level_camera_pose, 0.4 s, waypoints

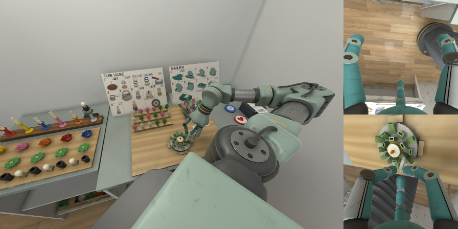R 98 493 358, -32 94 -15, 91 26 -33, 15, tips 0 -17 146, 13 7 145, -13 7 145. L -621 272 -6, 0 100 0, 63 0 78, 142, tips 0 82 147, 71 -41 147, -71 -41 147. Base. Head -51 45. Camera 613, 0 70 71, 100 0 0
R525623340468594485591526467015t500500500i500500500m500500500 L345568249500600500563500578142t500500500i500500500m500500500 B500500500 E500500

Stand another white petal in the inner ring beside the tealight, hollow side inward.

R512618364482598494570509430019t500499501i502501501m498501501
